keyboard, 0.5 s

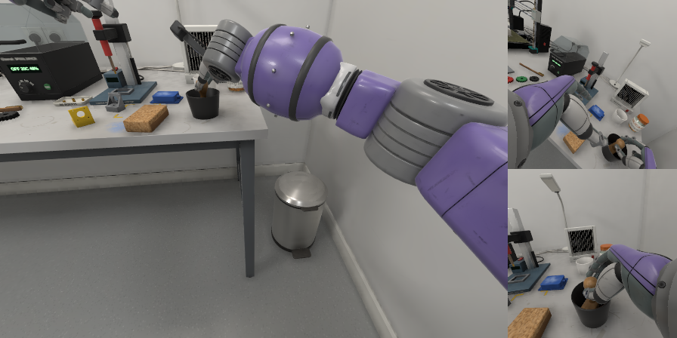R -131 148 563, -58 69 43, 31 -30 90, 22, tips 16 28 124, 25 64 125, 6 66 125, -10 43 56. L -265 0 440, 53 55 65, 79 -3 -62, 57, tips 15 3 125, 15 -96 126, 6 -43 74, -10 -40 65. Camera 234, 0 60 80, 100 0 0

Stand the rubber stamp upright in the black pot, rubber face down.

R> r3 z6 thumb -2 -30 10 index 3 16 5 middle 1 16 7
